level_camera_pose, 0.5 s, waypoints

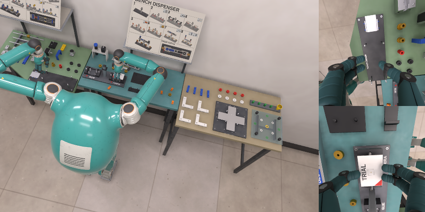R -80 1608 1106, -1 100 -2, -20 -2 -98, 42, tips 0 -32 129, 12 27 130, -12 27 131. L -561 1514 1059, 0 100 0, 39 0 92, 30, tips 0 24 146, 12 -23 146, -12 -23 146. Base. Camera 2462, 12 87 48, 99 -13 0
R480902527499600498480498402042t500500500i500500500m500500500 L360878515500600500539500592030t500500500i500500500m500500500 B500500500

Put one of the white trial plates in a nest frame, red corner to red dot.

R478906527499600498478498402028t500504498i500496499m500496499 L360878515500600500539499592030
